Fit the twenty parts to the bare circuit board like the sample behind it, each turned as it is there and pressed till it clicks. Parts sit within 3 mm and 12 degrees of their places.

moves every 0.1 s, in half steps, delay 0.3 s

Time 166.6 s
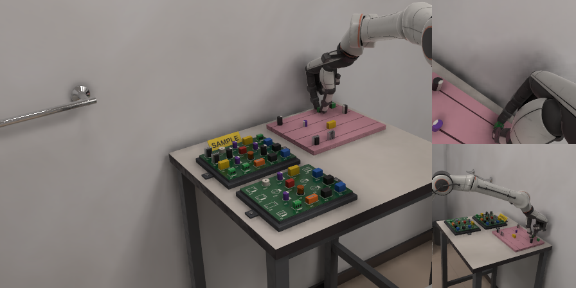C527 R565661616497600504451495587000t522551677i523581679m509562605r486557594l470555584e604579487

Rm500500496r500500496l501501497
R502496498500498500500m500500496r500500496l501501497
Rt502516495m500500496r500501496l500501497
hold
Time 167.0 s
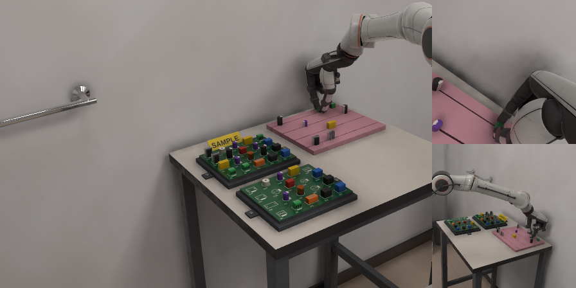C527 R565661616497600504451495587000t521552676i523579678m509562599r486557588l470557579e604579487

R500498498m500500496r499501496l500501497
R500490498m500500496r499501496l500501497
R500476498
R498458490m500501497r500502498l500501498
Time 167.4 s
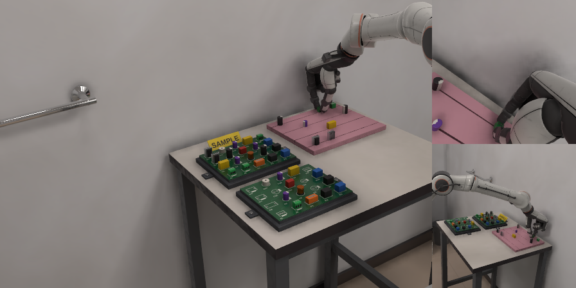C527 R566661616497600504450495586000t521552676i523579678m509562594r486558584l470558576e604579487

R495446476
R488452449500502500500
R480470413m500501499r499502499
R473488389500502500500
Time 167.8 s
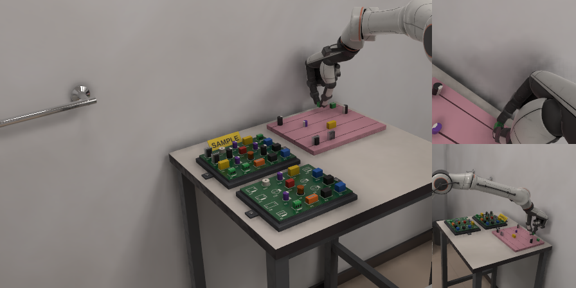C527 R565655615497600504450495586000t521552676i523579678m509563590r486559580l469559573e605577486

R472496383498504500500
R470500383498504498500
R470500379498502498500
R472500381498502498500
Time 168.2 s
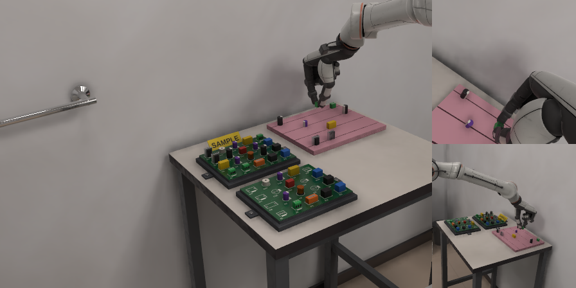C527 R560649597497600505452494587000t521552676i523579678m509564589r485561580l469559572e605564471

R474500385496502498500
R470500381496502500500
R470498381496502500500
R472498383496502498500
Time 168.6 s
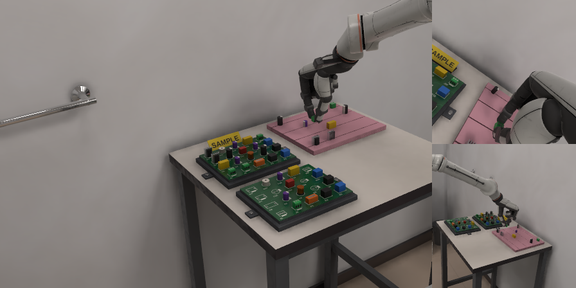C527 R554649571498600506454494589000t521552676i523579678m509564589r485561580l469559572e606553450

R472500381496502498500
R473502391498502500500
R475504403496502500500
R482512425496502498500
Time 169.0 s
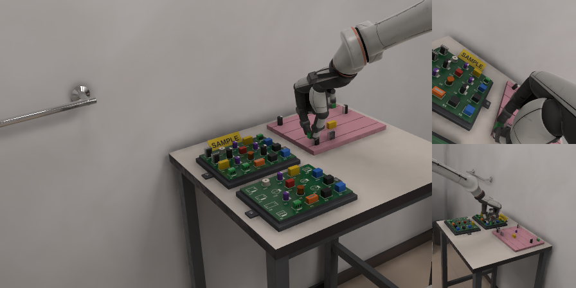C527 R547649546498600505456494590000t521552676i523579678m509564589r485561580l469559572e610548432

R488526451t503517495
R493532476
R498528492
R500518498
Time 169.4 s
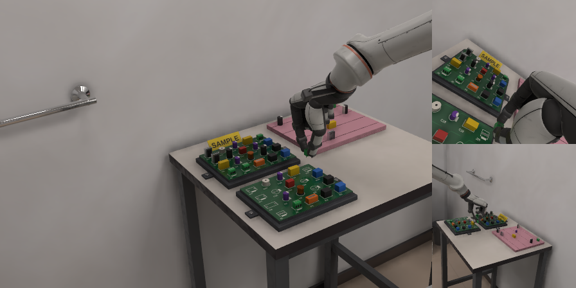C527 R542651527498600505458494590000t521552676i523579678m509564589r485561580l469559572e617547419

hold
hold
hold
hold
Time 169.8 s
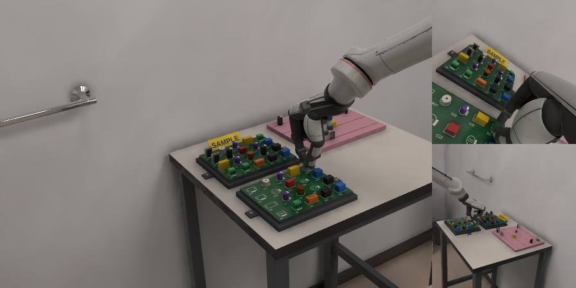C527 R541656525498600504457495590000t522552676i523580678m509564589r485561580l469559572e616547420

R502500500
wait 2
R502498502
hold
R502498500
hold
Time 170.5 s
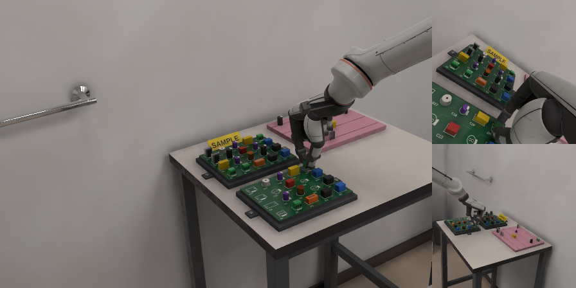C527 R541657525498600504457496590000t522552676i523580678m509564589r485561580l469559572e616547420

R502500500
R502502502
hold
R502500500
R502502500
R500504500
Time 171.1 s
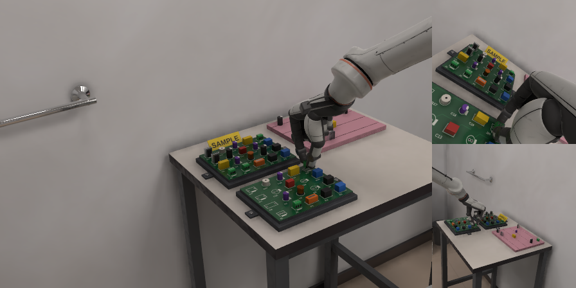C527 R541657526498600504457496590000t522552676i523580678m509564589r485561580l469559572e616547421

R500504500
R502504500
R502502500
hold
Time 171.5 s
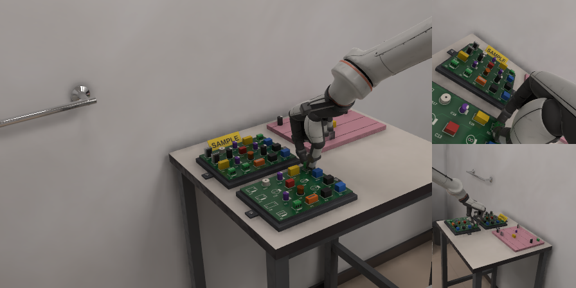C527 R541657526498600504457496590000t522552676i523580678m509564589r485561580l469559572e615547421

hold
Rt505528489i505472488m500499501r500500501l501499501
R502500500t507543479i508458477
R502504500t507545477i509456475m500500501
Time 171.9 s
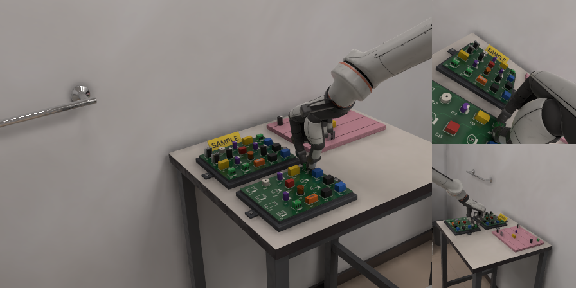C527 R541658526498600504457496590000t522552676i523580678m509564589r485561580l469559572e615547421

R502508500t507546477i510455475m500501500r500500499
R502512498m500501499l500501499
R504516496
R504520496r500501499
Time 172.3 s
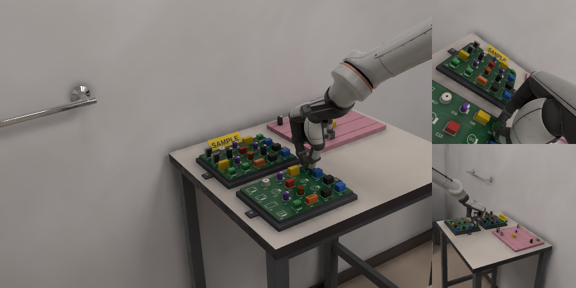C527 R541658526498600504457496590000t522553676i523579678m509563590r485561581l469559573e615547421

R504522496
R504524496t505544478i510453474
R504522498
R504516500
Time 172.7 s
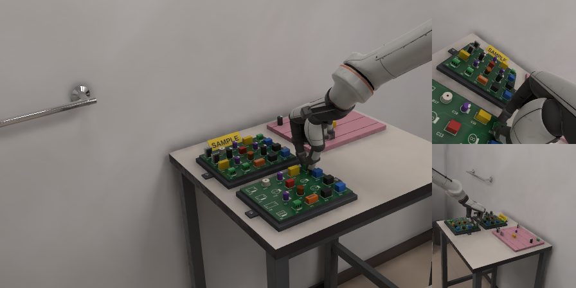C527 R541659526498600505457495590000t522554676i523579678m509564589r486561580l469560572e615547421

R504510500
R502502502
R502494502
hold
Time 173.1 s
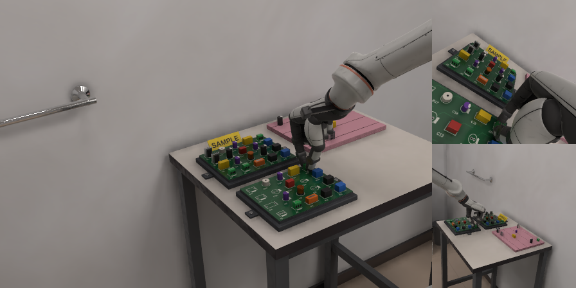C527 R541659526498600505457495590000t522554675i523580678m509564589r486561579l469560572e615547421

hold
Rt504535485i507464483
R502498502t501512496i502487496
Rt500499500i500501500
Rt500499500i500501500
Rt500499500i500502500
Rt500499499i500502499
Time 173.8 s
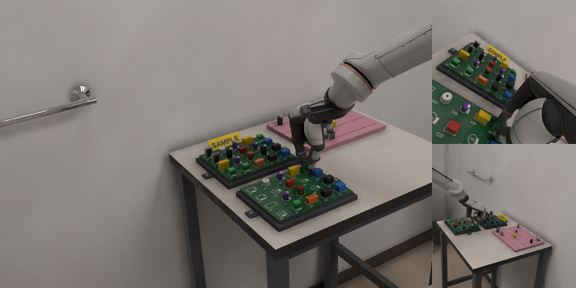C527 R541659526498600504457496590000t522553676i523580679m509564589r486561579l469560572e615547421

Rt499497499i499505499m500499502r500499502l500499502
Rt499499500i499502500m500501505r500500505
R502488500t499498500i499502500l500499502
R502468500t500499501m500498509r500500505l502497505
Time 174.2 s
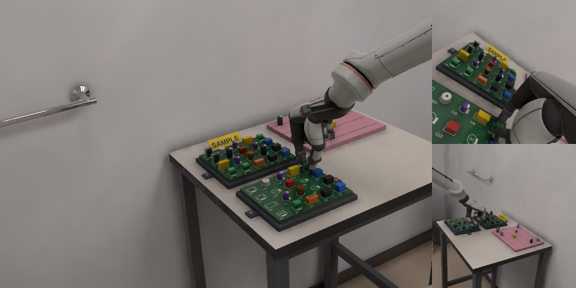C527 R541659526498600504457496590002t522550676i523582678m509564589r486561579l469560572e615547421

R509460520m499498508r500496506l501499504
R518466549m499500505r500497507l502497505
R528480581500498500500m499500503r500498505l501499506
R535492602m500500503r500500503l501499506
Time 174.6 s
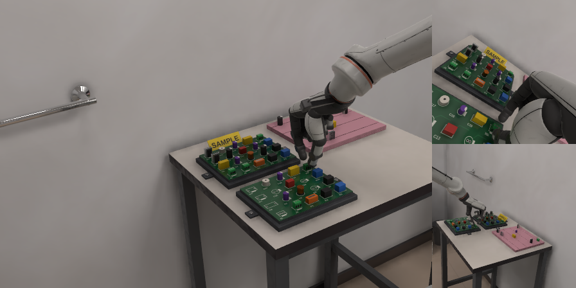C527 R542654526498600504457495590005t521548676i522585678m509563597r486561586l469557576e616547420

R542498616500498502500m500500503r500500503
R542498618500496502500m500500503
R544498616
R544500618504498500500m500499502
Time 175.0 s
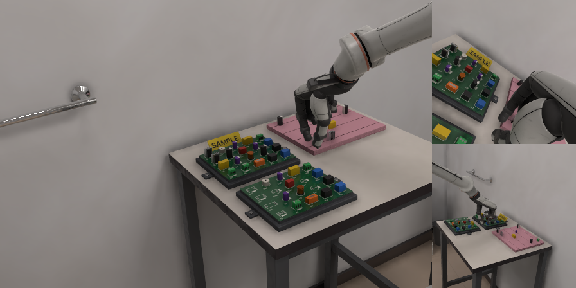C527 R548651545498600503456496590005t522548676i522585678m509563602r486558592l470555583e612548428

R542500616504498500500
R542498618504498500500
R542498614
R542498616504498500500
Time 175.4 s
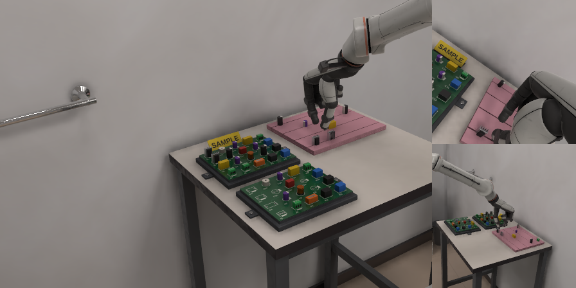C527 R558651570498600503454496589005t522548676i522585678m509562605r486558594l470555584e607552446

R542498616
R540498614504498502500
R537498606
R532500593504498500500
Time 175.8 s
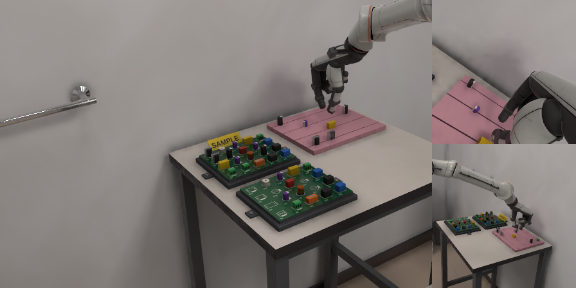C527 R567651596498600503452497588005t522548676i522585678m509562605r486558594l470555584e607561466

R525500571
R516504547
R509504528
hold
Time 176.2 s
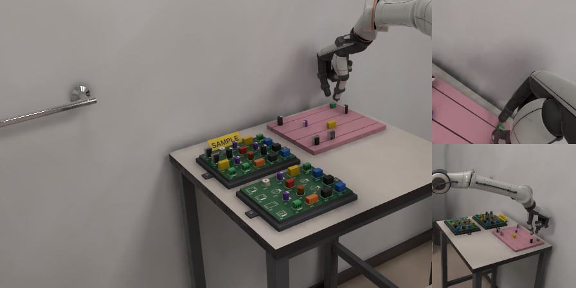C527 R575651618498600503450496587005t522548676i522585678m509562605r486558594l470555584e608576485

hold
hold
hold
hold
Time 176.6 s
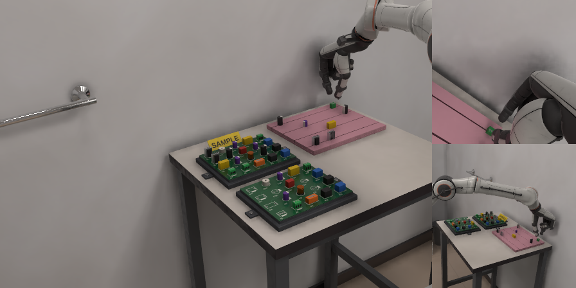C527 R577652623498600504450495587005t522548676i522585678m509562605r486558594l470555584e609583491

hold
R498496498
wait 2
R500500496
R502510496
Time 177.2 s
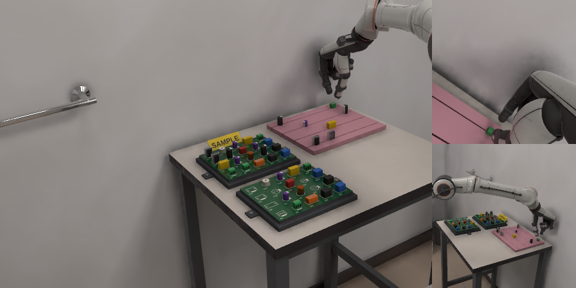C527 R577652623498600505451495587005t522548676i522585678m509562605r486558594l470555584e609583490

R502522496
R502530496
R500530496
R500524498
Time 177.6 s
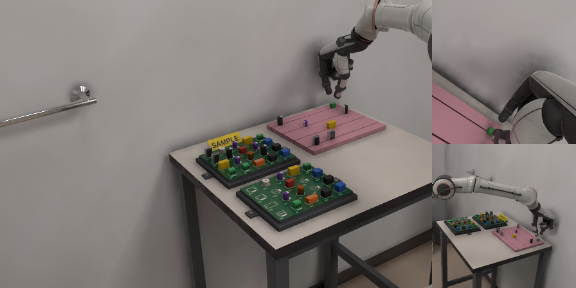C527 R576653622498600505451495587005t522548676i522585678m509562605r486558594l470555584e609582490

R500516498
R500506498
R500500498
hold
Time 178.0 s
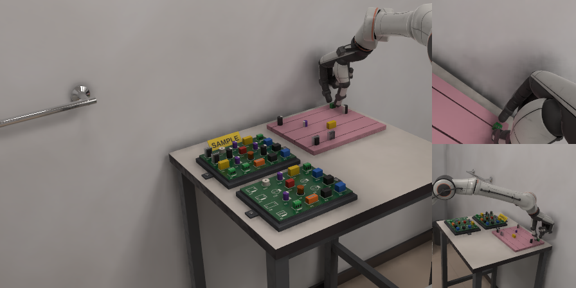C527 R577659622498600504451495587005t522548676i522585678m509562605r486558594l470555584e608583491

Rt500505500i501496500
hold
hold
Rt499500500i500501500
Rt500506498i500495498m500500499r500500499l500500499
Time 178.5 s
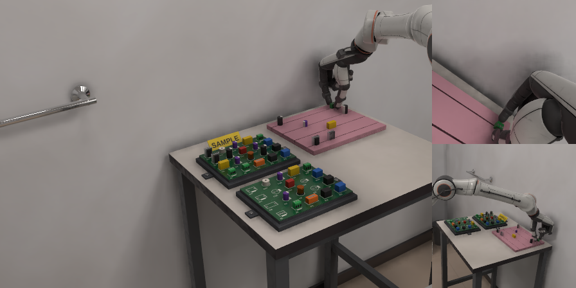C527 R577661622498600505451495587003t522548677i522584678m509562605r486558594l470555584e608583491

Rt501512496i501488496m500499495r500500496l500500496
Rt502517494i502484494l501500496
Rt502515495m500500495r500500496l501501496
Rm500500495r500500496l501501496
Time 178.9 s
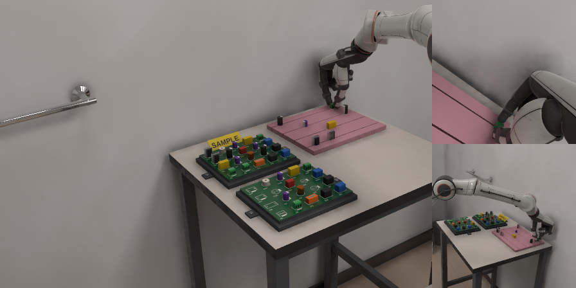C527 R577660622498600505451495587000t521552676i523582678m509562605r486558594l470555584e608583491

Rr500500496
Rm500500496r500501496l501501497
Rm500500496r500501496l500501497
hold
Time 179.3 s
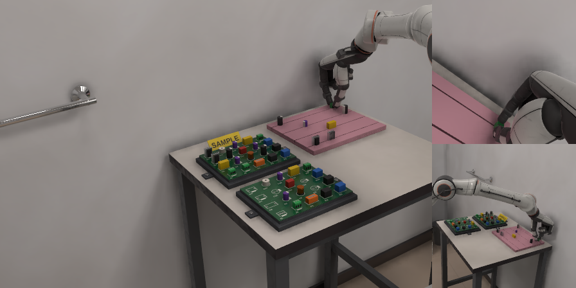C527 R577660622498600505451495587000t521553676i523581677m509562599r486558588l470556579e608583491

R500488498m500500496r499501496l500501497
R500474498m500500496
R497456488500506500500
R491446472500518500500m500501497r500502498l500501499
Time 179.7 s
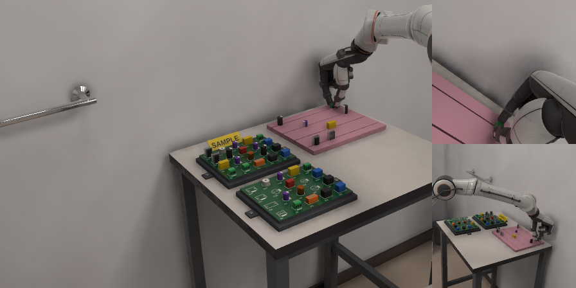C527 R577660622498600505451495587000t521553676i523581677m509562594r486558584l470557575e608583491

R484452455500526500500
R479472443500534500500
R477492437498538498500
R475498435498540498500
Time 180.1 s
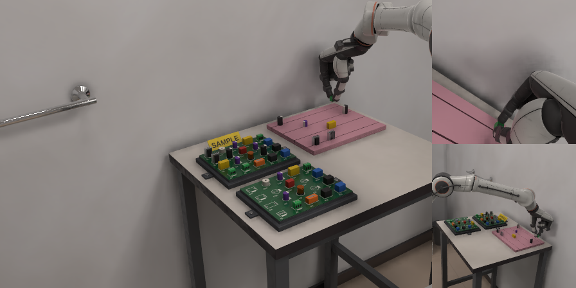C527 R576653620497600505456495590000t521553676i523581677m509562590r486559581l469559573e608578487

R475498435500540498500
R477498437500538498500
R475500437498538498500
R475500437498538498500
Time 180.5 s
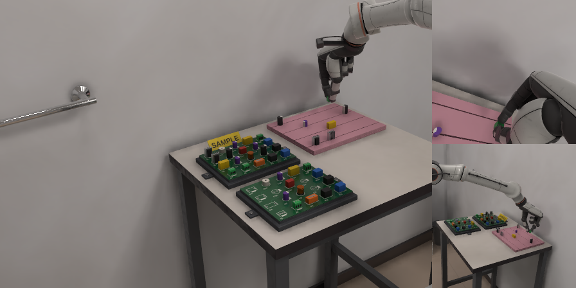C527 R571649607498600505482495598000t521553676i523581677m509563589r486561580l469559572e604566473

R472500427498544496500
R468500415498552496500
R465498406498560498500
R461500396498568498500
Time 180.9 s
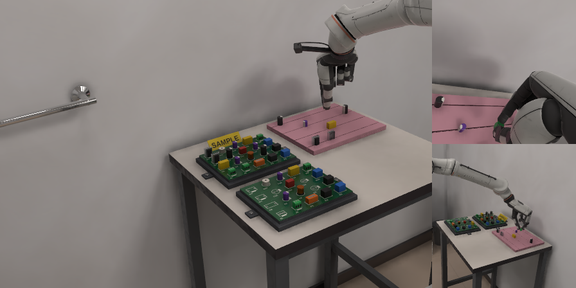C527 R565649594499600506511495599000t521553676i523581677m509563589r486561580l469559572e601560462

R457500386498572496500
R454500382496574496500
R456500382496576498500
R456502382494574498500
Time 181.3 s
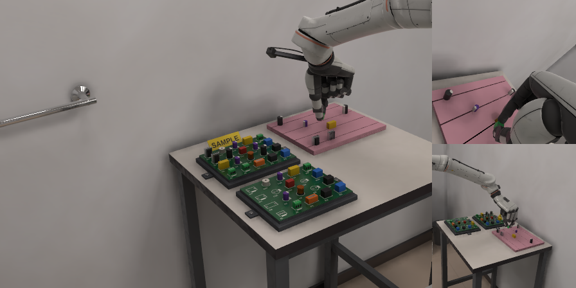C527 R558649575501600506553495585000t521553676i523581677m509563589r486561580l469559572e595557454

R456502382494574498500
R456502382494574498500
R456502380494576500500
R456502382494576500500
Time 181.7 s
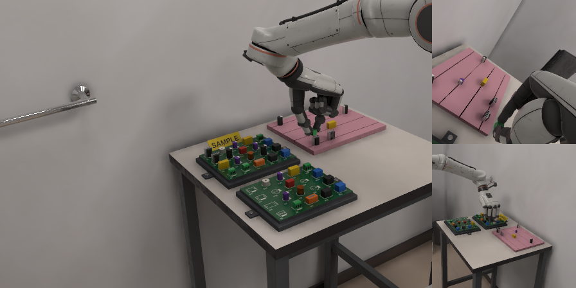C527 R548649550504600505590494544000t521553676i523581677m509563589r486561580l469559572e585559453

R456502382494574500500
R456502382494576500500
R456502382494576500500
R458500382494576502500
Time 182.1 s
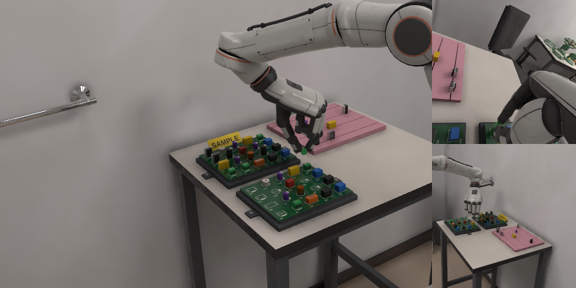C527 R538649525505600503599495490000t521553676i523581677m509563589r486561580l469559572e577564454

R460500386494570502500
R465500400494562502500
R472508417496554502500
R481522443496538502500
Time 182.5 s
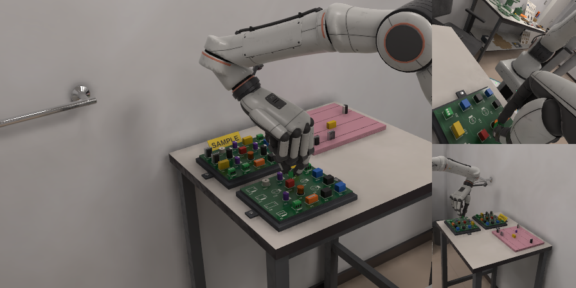C527 R528649499505600499579495438000t521553676i523581677m509563589r486561580l469559572e574565453

R490530466496522504500
R497530484
R502520494
hold
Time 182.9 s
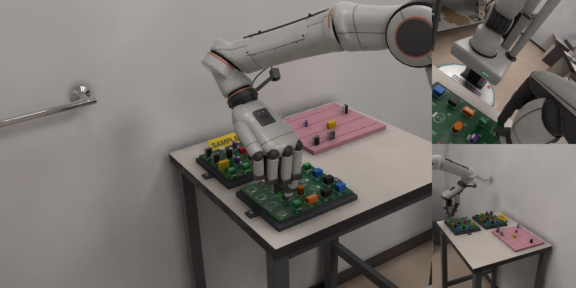C527 R521652482505600498550495413000t521553676i523581677m509563589r486561580l469559572e576562449

R502500500
hold
hold
hold
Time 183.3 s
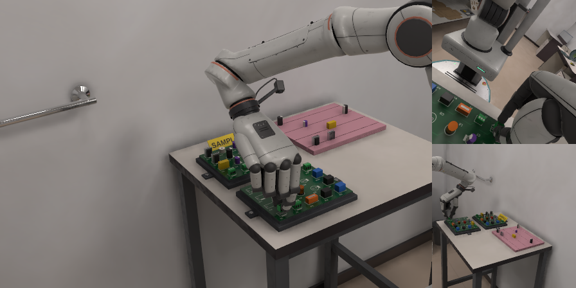C527 R520656480504600496546495411000t521553676i523581677m509563589r486561580l469559572e576562450

hold
R504500500
hold
R504498500
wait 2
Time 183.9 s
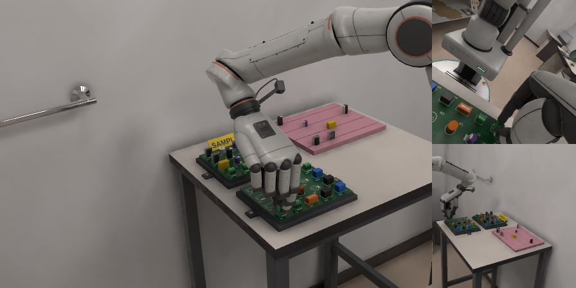C527 R520657480503600496546495411000t521553676i523581677m509563589r486561580l469559572e576562450

R502500502500504500500
R502500502500506500500
R502500502
R502500500500502500500
R502502500
R502504500
